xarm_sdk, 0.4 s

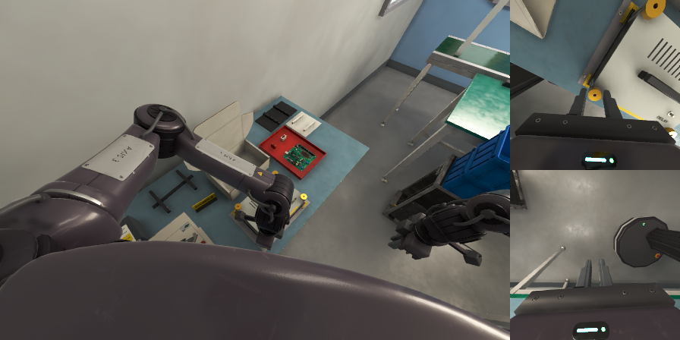R 308 -401 131, 0 1 -100, -87 49 1, 12. L 271 -6 83, 0 -1 -100, 99 -16 0, 31. Base. Head 10 58. Camera 122 9 740, 52 9 -85, 17 -99 0
right.set_servo_cartesian([308.0, -401.3, 131.3, 179.7, 0.3, -119.4])
right.set_gripper_position(96)
left.set_servo_cartesian([271.4, -5.9, 83.2, 179.9, 0.3, 80.5])
left.set_gripper_position(238)
base.move(0.0, 0.0, 0.0)
head.move(9.9, 57.9)

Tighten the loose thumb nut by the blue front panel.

right.set_servo_cartesian([308.2, -401.2, 131.6, 179.7, 0.3, -119.4])
left.set_servo_cartesian([271.5, -5.9, 83.3, 180.0, 0.3, 131.3])
left.set_gripper_position(161)
base.move(0.1, -0.1, 0.0)
head.move(9.8, 57.9)
